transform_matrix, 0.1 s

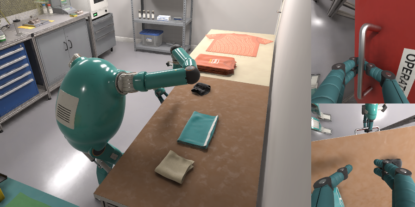R 479 -273 963, 20 3 -98, 96 17 21, 50, tips 0 -34 146, 12 33 146, -12 33 147. L 549 -135 697, 17 -62 -77, 22 -73 64, 0, tips 0 3 144, 12 -4 146, -12 -5 146. Base. Camera -775 -1134 1738, 64 55 -53, 64 -77 -3
right matrix: -0.169 0.964 0.203 0.479 0.986 0.165 0.034 -0.273 -0.001 0.206 -0.979 0.963; gripper: 0.050; thumb: 0.000 -0.034 0.146; index: 0.012 0.033 0.146; middle: -0.012 0.033 0.147
left matrix: 0.961 0.217 0.173 0.549 0.277 -0.734 -0.619 -0.135 -0.007 0.643 -0.766 0.697; gripper: 0.000; thumb: 0.000 0.003 0.144; index: 0.012 -0.004 0.146; middle: -0.012 -0.005 0.146
base: 0.000 0.000 0.000

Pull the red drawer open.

right matrix: -0.169 0.964 0.203 0.479 0.986 0.166 0.034 -0.273 -0.001 0.206 -0.979 0.963
left matrix: 0.961 0.213 0.178 0.545 0.277 -0.739 -0.614 -0.122 0.000 0.639 -0.769 0.697; thumb: 0.000 0.002 0.144; index: 0.012 -0.003 0.145
